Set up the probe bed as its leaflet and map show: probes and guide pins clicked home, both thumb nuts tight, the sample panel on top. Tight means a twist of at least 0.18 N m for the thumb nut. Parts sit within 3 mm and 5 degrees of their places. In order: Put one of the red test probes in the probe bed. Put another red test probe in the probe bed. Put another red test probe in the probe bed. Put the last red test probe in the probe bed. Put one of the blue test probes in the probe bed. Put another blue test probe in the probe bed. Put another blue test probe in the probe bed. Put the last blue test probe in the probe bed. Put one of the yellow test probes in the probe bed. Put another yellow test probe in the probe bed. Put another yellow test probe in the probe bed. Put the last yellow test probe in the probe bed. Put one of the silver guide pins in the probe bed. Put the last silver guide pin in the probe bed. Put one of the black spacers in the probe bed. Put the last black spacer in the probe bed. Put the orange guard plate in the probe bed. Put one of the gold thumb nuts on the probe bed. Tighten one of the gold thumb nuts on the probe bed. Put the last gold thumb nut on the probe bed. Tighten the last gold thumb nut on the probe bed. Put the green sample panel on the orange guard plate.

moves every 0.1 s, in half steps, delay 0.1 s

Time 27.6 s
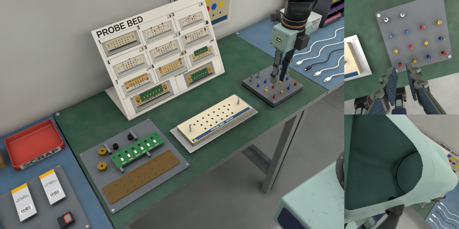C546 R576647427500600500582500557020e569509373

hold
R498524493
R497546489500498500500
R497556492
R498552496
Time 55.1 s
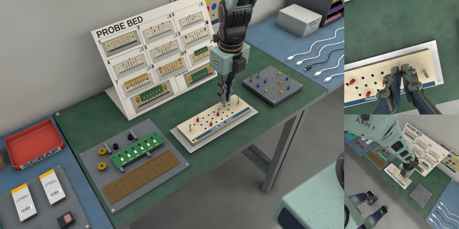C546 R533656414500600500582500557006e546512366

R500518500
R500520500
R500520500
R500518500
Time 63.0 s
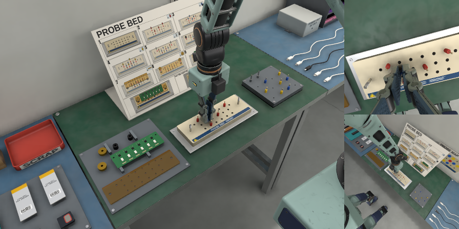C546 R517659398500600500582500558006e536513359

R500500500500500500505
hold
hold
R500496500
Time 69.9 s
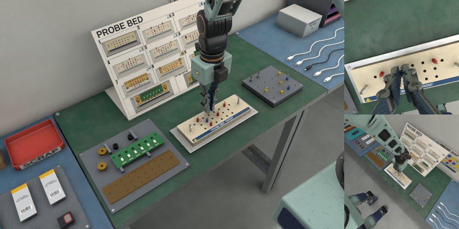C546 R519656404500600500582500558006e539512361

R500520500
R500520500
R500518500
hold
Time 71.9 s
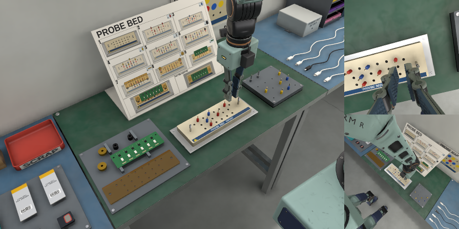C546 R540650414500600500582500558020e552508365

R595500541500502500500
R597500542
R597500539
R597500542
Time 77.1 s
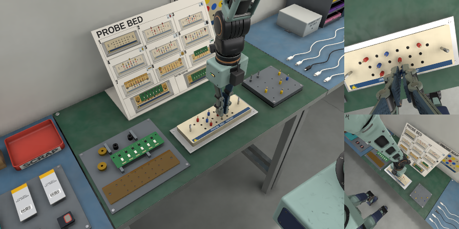C546 R529655400500600499582500557006e544508360

R500516500
R500518500
R500520500
R500518500
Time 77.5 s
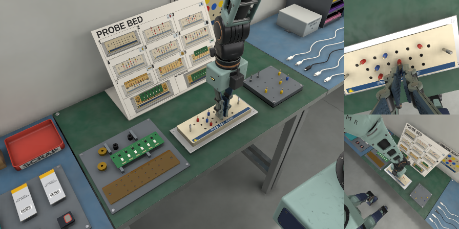C546 R529658400500600500582500557006e543510362

R500518500
hold
hold
R500506500
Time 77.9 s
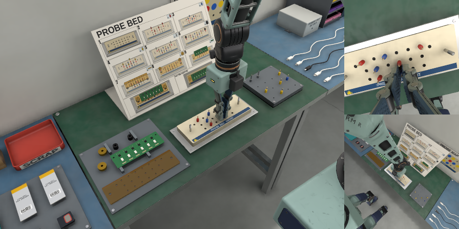C546 R529659400500600500582500557006e543511363

R500500500501500499514
R500500500501500499505
hold
hold
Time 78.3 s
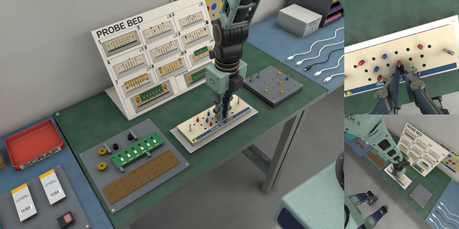C546 R529659400501600500582500557011e542511362

R500496500
R500482500
R503466503
R522458517
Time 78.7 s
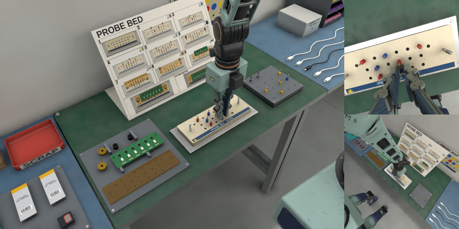C546 R529657400500600500582500557011e543510361

R545460533
R567476548499500501500
R581494560499500501508
R585502564
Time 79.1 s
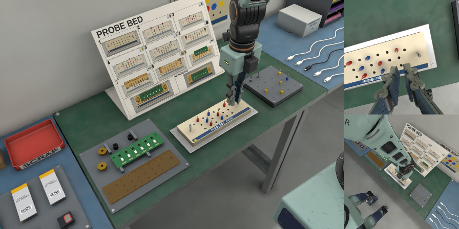C546 R541650409500600500582500557011e551506362

R585500564
R585498561
R586500563
R588502564
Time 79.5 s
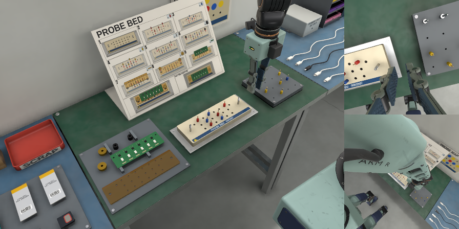C546 R559650423499600499582501557019e562508370

R587500565
R587500565
R584502563
R582504561
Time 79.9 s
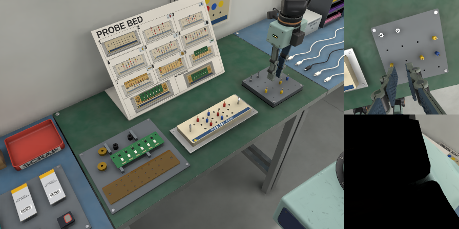C546 R579650437499600499582501557019e572514378

R572510552
R548524536
R526534521
R510524509
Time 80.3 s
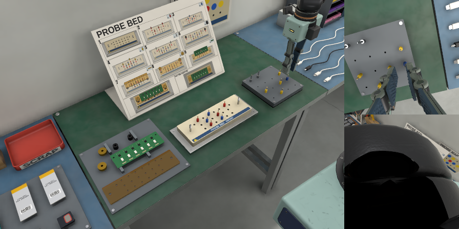C546 R592654448499600499582501557019e581521385

hold
hold
hold
hold
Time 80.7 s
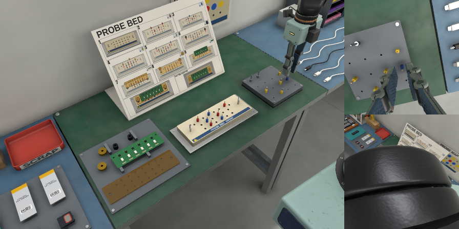C546 R593656448500600500582500557019e582524387

R500514500
R499528501
R499532501e492520512
R500524500
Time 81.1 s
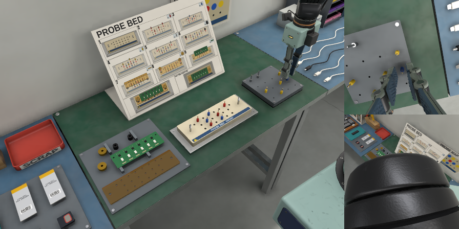C546 R593659448500600500582500557019e582526388

R500512500
hold
hold
R500500500500500500480
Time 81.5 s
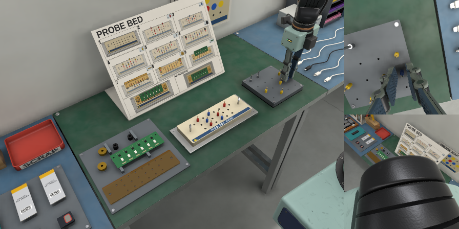C546 R593662448500600500582500557019e581528389

hold
hold
hold
hold
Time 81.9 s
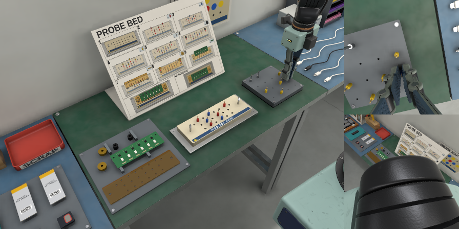C546 R593662448500600500582500557007e581528389

hold
R500496500
R500480500
R499460499
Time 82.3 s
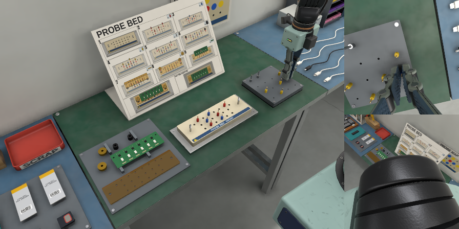C546 R593661448500600500582500557006e581528389

R490438493
R478428485
R453446468
R429474454
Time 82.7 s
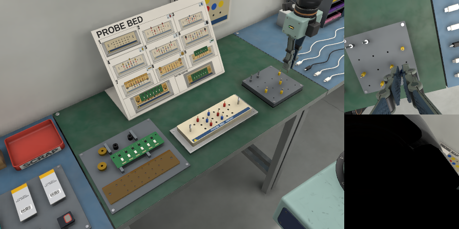C546 R589648446500600501582500557006e579519384

R415492444
R413498445
R415500444
R414500443
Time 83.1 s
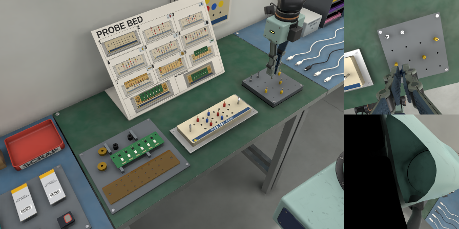C546 R571646434500600500582500557006e570511376

R414500443
R417500446
R414500443
R414500443500500500500
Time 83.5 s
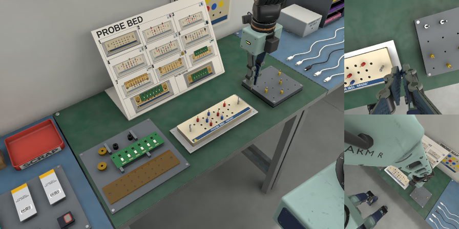C546 R552646421500600500582500557006e561507368

R415504444
R421510450
R440528462
R465544476
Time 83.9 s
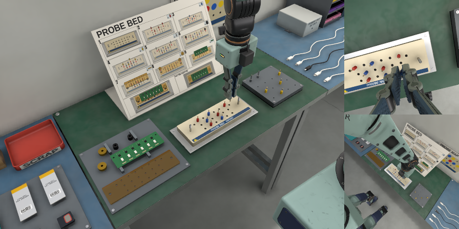C546 R534647409500600500582499557006e551505361

R483538489
R494520497
hold
hold
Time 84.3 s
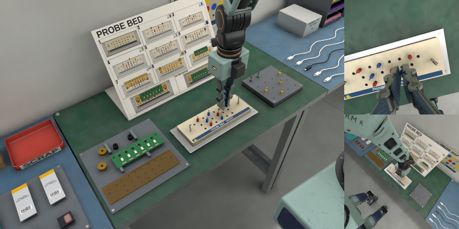C546 R531654407500600500582500557006e546509363

hold
R500504500
R500508500
R499512501
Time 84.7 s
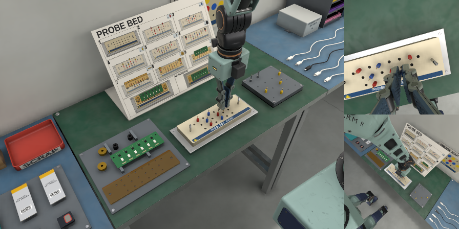C546 R531655407500600500582500557006e547510364

R499516501
R500520500
R500520500
R500518500
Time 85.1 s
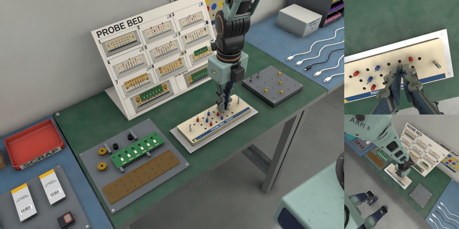C546 R531658407500600500582500557006e546512366

R500518500
R500514500
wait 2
R500506500
R500500500500500500515
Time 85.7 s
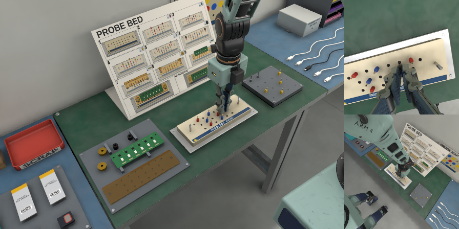C546 R531659407500600500582500557006e545513367

R500500500500500500505
hold
hold
R500496500
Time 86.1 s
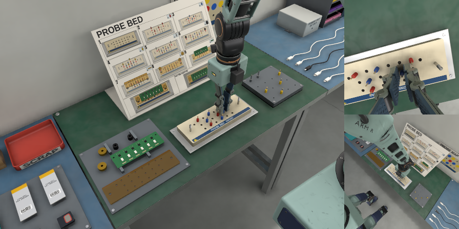C546 R531659407500600500582500557011e545513367

R500482500
R504466501e503478479
R520458510
R537460525500500500508
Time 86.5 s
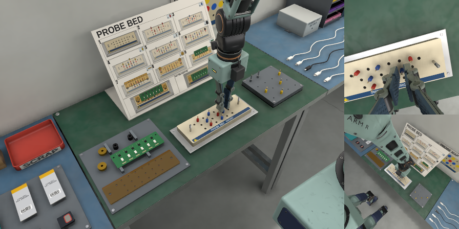C546 R531656407500600500582500557011e546510364

R560476538
R574492549
R579500550
R580500552
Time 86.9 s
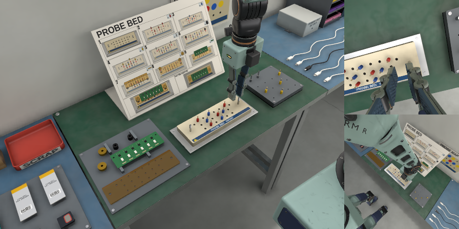C546 R543650415500600500582500557019e554508366

R580500552
R579502550
R574508546
R563514538
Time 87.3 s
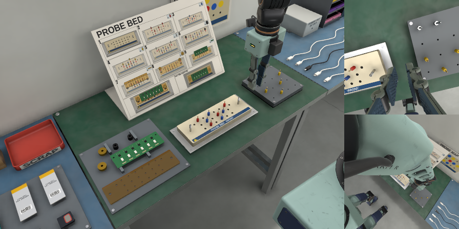C546 R561650427500600500582500557019e564510373

R540524528
R519530515
R506520505
hold
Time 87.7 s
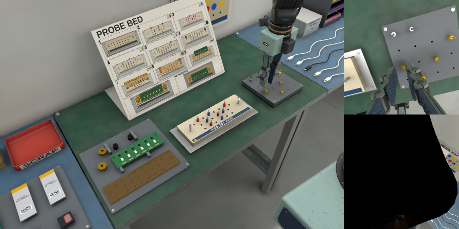C546 R570655433500600500582500557019e569515379

hold
hold
hold
R501514499
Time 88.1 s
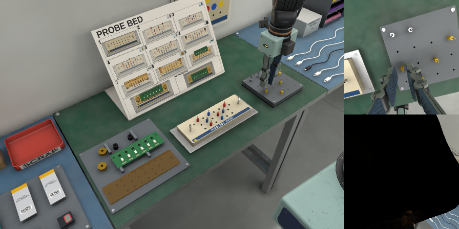C546 R570656433500600500582500557019e569516380

R503528497
R501530499
R500524500
R500514500
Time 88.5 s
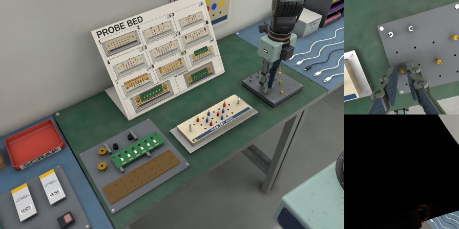C546 R571660433500600500582500557019e569519382

hold
hold
R500498500500500500480
hold
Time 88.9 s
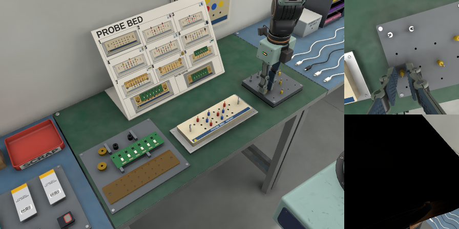C546 R571662433500600500582500557019e569520383

R500500500
hold
hold
hold
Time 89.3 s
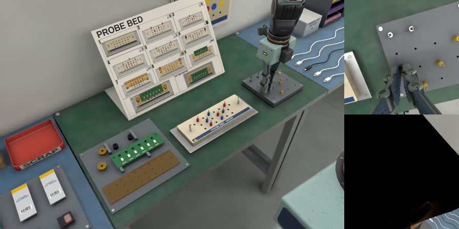C546 R571662433500600500582500557007e569520383

R500498500
R500482500
R499460499
R488434492
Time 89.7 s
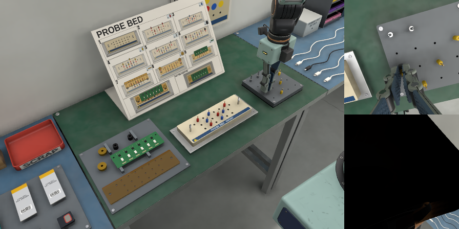C546 R571660433500600500582500557006e569519382

R474424484
R446444464
R420474448
R407494439
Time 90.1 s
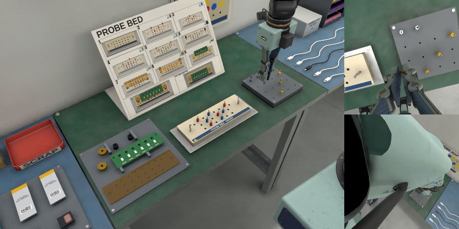C546 R564646429500600501582500557006e566509372

R408500440e446488464
R407500439
R405502438
R407500439
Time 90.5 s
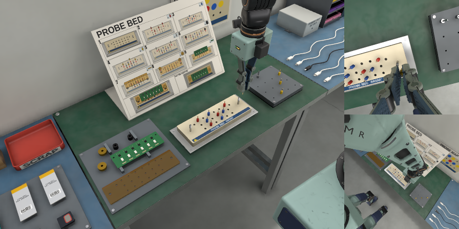C546 R544646415500600500582500557006e555505364

R408500440
R408502440
R411508443
R431528456
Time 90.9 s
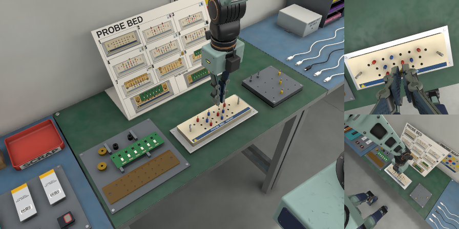C546 R524646402500600500582500557006e544504355

R458546472
R480540487
R494520497
R500506500
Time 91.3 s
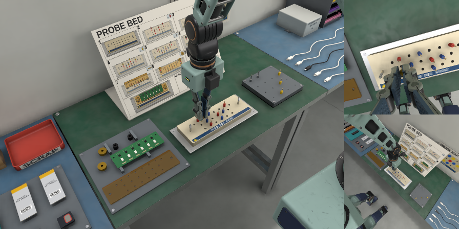C546 R513653394501600500582500557006e536509354

hold
hold
hold
R500504500
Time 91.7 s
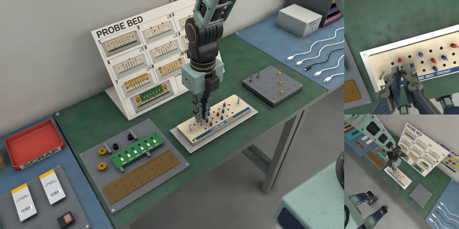C546 R513654394500600500582500557006e536509355

R500508500
R500512500
R500516500
R500518500
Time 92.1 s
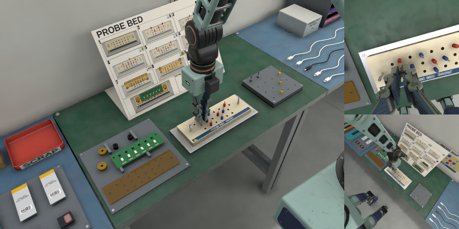C546 R513656394500600500582500557006e536510356

R500520500
R500520500
R500518500
hold
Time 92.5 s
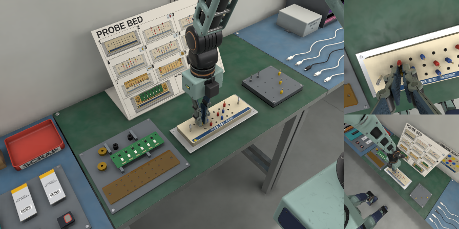C546 R513659394500600500582500557006e535513358

hold
R500504500
R500500500500500500514
R500498500500500500505
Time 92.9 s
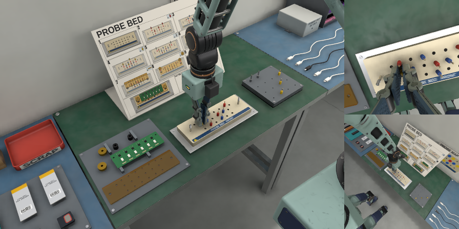C546 R513659394500600500582500557006e535513358

hold
hold
R500498500
R500482500
R504466501
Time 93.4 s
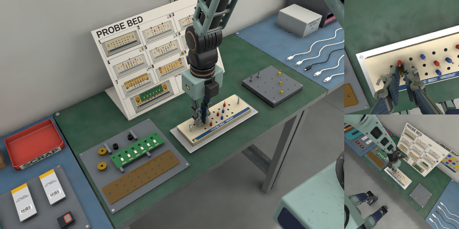C546 R513659394500600500582500557012e535512357

R525458512
R549460526
R575476536
R590492544500500500508
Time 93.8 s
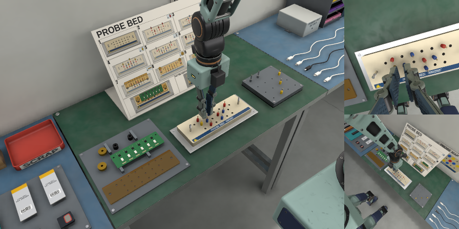C546 R518651397500600500582500557012e541507355

R594500548
R596500547
R597500548e545504530
R596500549
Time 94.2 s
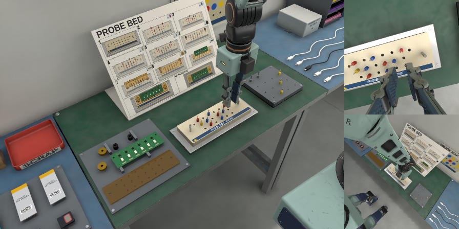C546 R539650407500600500582500557020e553505363

R594502548
R594500548
R597500548
R596500547
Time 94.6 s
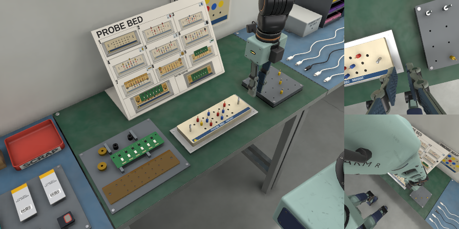C546 R560650418500600500582500557020e564507369

R588506546
R580512540
R554524527
R530534514
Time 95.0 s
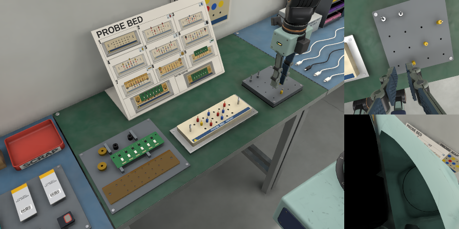C546 R579651428499600500582501557020e575511376

R509524505
R501508501
hold
hold
